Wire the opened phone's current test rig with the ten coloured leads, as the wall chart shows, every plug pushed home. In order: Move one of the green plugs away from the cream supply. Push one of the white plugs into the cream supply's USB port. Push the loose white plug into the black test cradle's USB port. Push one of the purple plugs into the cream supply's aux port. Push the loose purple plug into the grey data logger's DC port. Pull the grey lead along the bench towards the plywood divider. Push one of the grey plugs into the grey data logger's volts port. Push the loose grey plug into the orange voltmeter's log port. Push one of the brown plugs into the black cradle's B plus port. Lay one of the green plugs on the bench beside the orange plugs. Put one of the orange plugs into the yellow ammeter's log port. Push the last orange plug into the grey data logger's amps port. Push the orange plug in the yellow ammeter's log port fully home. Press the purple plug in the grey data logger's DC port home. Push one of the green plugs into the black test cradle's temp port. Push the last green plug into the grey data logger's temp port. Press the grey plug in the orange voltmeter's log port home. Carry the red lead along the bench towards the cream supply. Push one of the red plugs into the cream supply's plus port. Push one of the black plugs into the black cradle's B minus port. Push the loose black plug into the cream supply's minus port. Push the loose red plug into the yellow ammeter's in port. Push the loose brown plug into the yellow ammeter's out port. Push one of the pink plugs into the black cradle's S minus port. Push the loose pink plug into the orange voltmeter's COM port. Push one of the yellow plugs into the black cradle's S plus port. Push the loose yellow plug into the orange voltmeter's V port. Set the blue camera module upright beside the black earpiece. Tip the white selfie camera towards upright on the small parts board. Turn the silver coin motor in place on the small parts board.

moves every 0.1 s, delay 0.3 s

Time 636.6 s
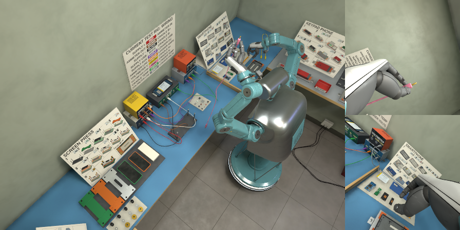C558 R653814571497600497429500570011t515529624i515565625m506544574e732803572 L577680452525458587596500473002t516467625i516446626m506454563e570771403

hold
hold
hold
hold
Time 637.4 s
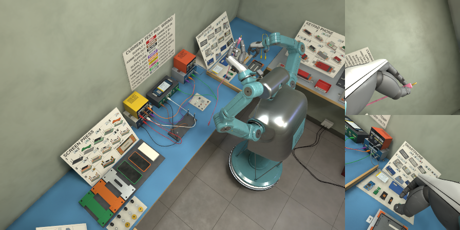C558 R653814571498600497429500570011t515529624i515565625m506544574e732803572 L577680452525458587596500473002t516467625i516446626m506454563e571771403

hold
hold
hold
hold
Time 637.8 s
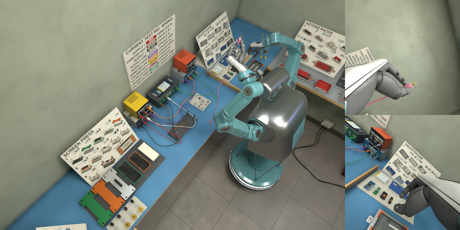C558 R653814571498600497429500570011t515529624i515565625m506544574e732803572 L577680452525458587596500473002t516467625i516446626m506454563e571771403

hold
hold
hold
hold
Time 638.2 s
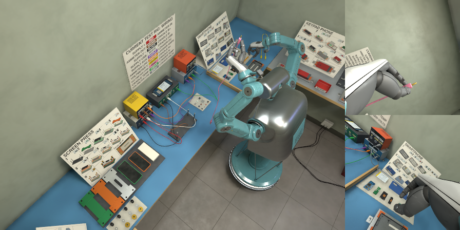C558 R653814571498600497429500570011t515529624i515565625m506544574e732803572 L577680452525458587596500473002t516467625i516446626m506454563e571771403

hold
hold
hold
hold
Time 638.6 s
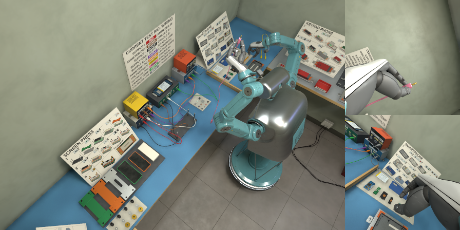C558 R653814571498600497429500570011t515529624i515565625m506544574e732803572 L577680452525458587596500473002t516467625i516446626m506454563e571771403

hold
hold
hold
hold
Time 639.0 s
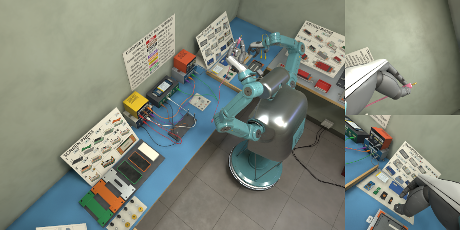C558 R653814571498600497429500570011t515529624i515565625m506544574e732803572 L577680452525458587596500473002t516467625i516446626m506454563e571771403

hold
hold
hold
hold
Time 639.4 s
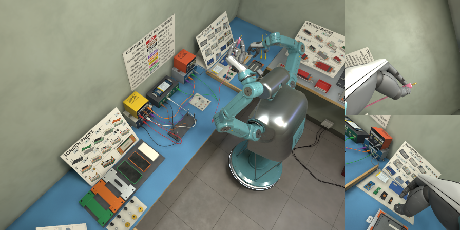C558 R653814571498600497429500570011t515529624i515565625m506544574e732803572 L577680452525458587596500473002t516467625i516446626m506454563e571771403

hold
hold
hold
hold
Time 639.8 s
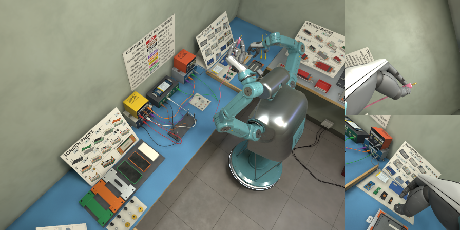C558 R653814571498600497429500570011t515529624i515565625m506544574e732803572 L577680452525458587596500473002t516467625i516446626m506454563e571771403

hold
hold
hold
hold
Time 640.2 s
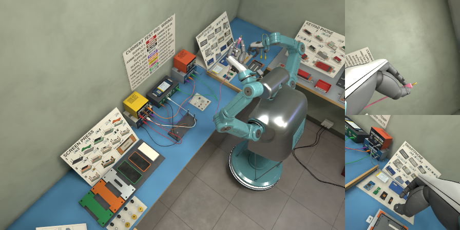C558 R653814571498600497429500570011t515529624i515565625m506544574e732803572 L577680452525458587596500473002t516467625i516446626m506454563e571771403

hold
hold
hold
hold
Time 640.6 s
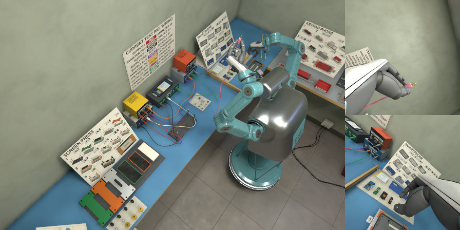C558 R653814571498600497429500570011t515529624i515565625m506544574e732803572 L577680452525458587596500473002t516467625i516446626m506454563e571771403

Lt501489497i501509497
hold
hold
hold
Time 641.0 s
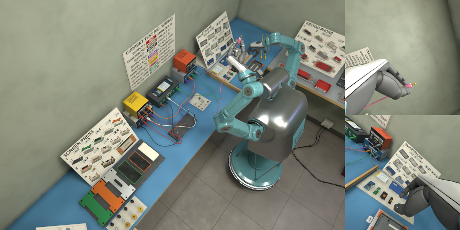C558 R653814571498600497429500570011t515529624i515565625m506544574e732803572 L577680452525458587596500473002t516467625i516446626m506454563e571771403

hold
hold
hold
hold
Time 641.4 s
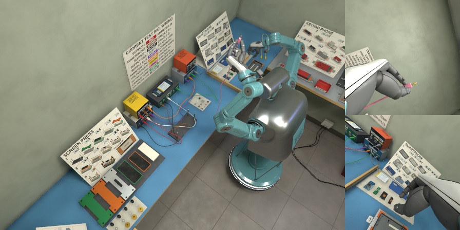C558 R653814571498600497429500570011t515529624i515565625m506544574e732803572 L577680452525458587596500473001t516466625i516445626m506454563e571771403

hold
hold
hold
hold
